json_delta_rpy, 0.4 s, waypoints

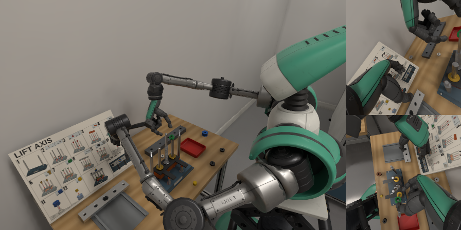R 501 77 1012, -66 -12 -75, 57 57 -59, 23, tips 15 21 124, 15 74 125, 6 44 74, -10 40 66, -21 39 60. L 605 219 964, 1 -1 -100, -71 71 -1, 66, tips 16 -6 124, 24 -87 125, 7 -88 125, -10 -40 66, -22 -40 59. Base. Camera 160 678 1498, 39 -77 -51, -89 -46 1

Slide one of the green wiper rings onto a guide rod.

{"right": {"position": {"x": -11.3, "y": -8.1, "z": -21.6}, "rotation": {"roll": 0.6, "pitch": 1.3, "yaw": -1.4}, "grip": 0.23, "thumb": {"thumb_x": 0.1, "thumb_y": 0.3, "thumb_z": 0.8}, "index": {"index_x": 0.0, "index_y": -1.0, "index_z": 0.0}, "middle": {"middle_x": 0.2, "middle_y": -0.2, "middle_z": -0.5}, "ring": {"ring_x": 0.0, "ring_y": 0.2, "ring_z": -0.7}, "little": {"little_x": 0.3, "little_y": -0.1, "little_z": 0.0}}, "left": {"position": {"x": -0.7, "y": -0.1, "z": 0.4}, "thumb": {"thumb_x": 0.0, "thumb_y": -0.3, "thumb_z": 0.0}, "index": {"index_x": 0.0, "index_y": -0.2, "index_z": 0.0}, "middle": {"middle_x": 0.0, "middle_y": -0.4, "middle_z": -0.2}, "ring": {"ring_x": 0.0, "ring_y": -0.1, "ring_z": -0.2}, "little": {"little_x": 0.5, "little_y": 0.2, "little_z": -0.9}}, "base": {"forward": -0.1, "left": 0.0, "turn_left": 0.0}}
